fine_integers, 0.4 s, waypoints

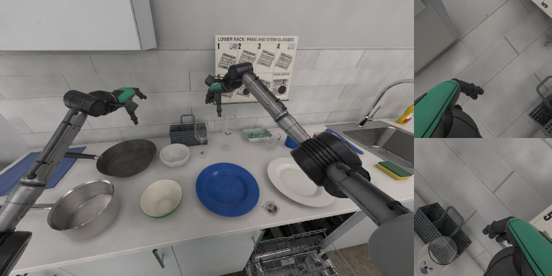R 700 -124 1192, 19 6 -98, 92 33 20, 96, tips 15 -9 124, 21 103 125, 4 104 126, -12 104 122, -28 102 103. L 667 189 1215, 58 -10 -81, -78 20 -59, 96, tips 16 13 123, 24 -106 124, 6 -106 126, -10 -40 66, -21 -39 60. Base. Head -8 33. Camera 101 -12 1440, 82 -11 -57, -13 -99 0
70015,-12446,119237,17316,24631,2441,9600,1490,-945,12388,2099,10285,12495,400,10379,12554,-1246,10368,12165,-2809,10235,10323,66699,18950,121532,-16446,20783,-6466,9600,1561,1258,12293,2376,-10577,12429,569,-10589,12564,-1007,-4016,6631,-2150,-3943,5955,0,0,0,-1352,5756

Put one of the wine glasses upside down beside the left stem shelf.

71271,-6212,115613,17520,26193,233,9600,1506,-924,12444,2053,10316,12542,397,10413,12580,-1252,10421,12162,-2813,10289,10321,66667,18938,121563,-16442,20790,-6477,9600,1547,1274,12354,2385,-10623,12436,574,-10588,12563,-1034,-4062,6610,-2122,-3944,5938,7,-2,2,-1349,5755
